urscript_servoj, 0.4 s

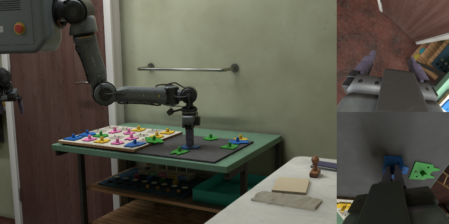R joints 4 8 61 82 21 -91 6, 227 -642 33, 0 0 -100, -100 -4 0, 12. L joints -10 7 16 114 -48 -77 49, 437 331 130, 42 9 -91, 20 -98 0, 94. Torso joints 536. Base. Camera -1808 -1055 503, 96 24 -16, 24 -97 -3
servoj([0.0680, 0.1323, 1.0582, 1.4351, 0.3600, -1.5880, 0.1107]) # right
rq_move(222) # right
servoj([-0.1682, 0.1243, 0.2725, 1.9930, -0.8387, -1.3440, 0.8555]) # left
rq_move(1) # left
set_torso([0.536])
set_base([0.000, 0.000, 0.0000])

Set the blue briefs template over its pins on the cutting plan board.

servoj([0.0080, 0.0775, 0.9284, 1.6445, 0.2756, -1.7158, 0.0141]) # right
rq_move(255) # right
servoj([-0.1676, 0.1233, 0.2740, 1.9929, -0.8399, -1.3441, 0.8549]) # left
set_base([0.000, 0.000, -0.0002])
